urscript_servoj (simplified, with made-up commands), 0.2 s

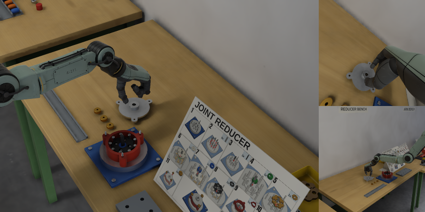R joints -40 24 61 -8 -51 13, 590 417 889, -1 -1 -100, 87 49 -2, 24, tips 20 25 148, 21 83 149, 8 52 89, -14 49 79. Torso joints 825. Base. Camera 616 -888 1975, 4 75 -66, 100 -5 0
servoj([-0.6901, 0.4237, 1.0727, -0.1419, -0.8825, 0.2319])
rq_move(202)
set_thumb([0.020, 0.025, 0.148])
set_index([0.021, 0.083, 0.149])
set_middle([0.008, 0.052, 0.089])
set_ring([-0.014, 0.049, 0.079])
set_torso([0.825])
set_base([0.000, 0.000, 0.0000])

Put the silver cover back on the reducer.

servoj([-0.6869, 0.4216, 1.0498, -0.1399, -0.8461, 0.2340])
rq_move(197)
set_thumb([0.020, 0.025, 0.149])
set_index([0.020, 0.088, 0.150])
set_middle([0.008, 0.052, 0.090])
set_base([0.000, 0.000, 0.0001])
